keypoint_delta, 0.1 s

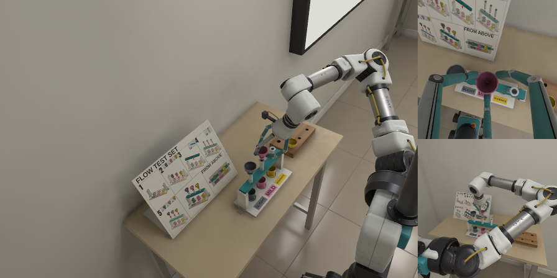R 109 901 839, -44 88 20, 76 24 60, 43, tips 0 -28 199, 23 13 199, -25 14 199. Base. Camera 1133, -8 69 72, 99 11 0

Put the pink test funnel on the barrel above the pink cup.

R500510500512504509489497490t500502499i498498500m502498500 B500500500
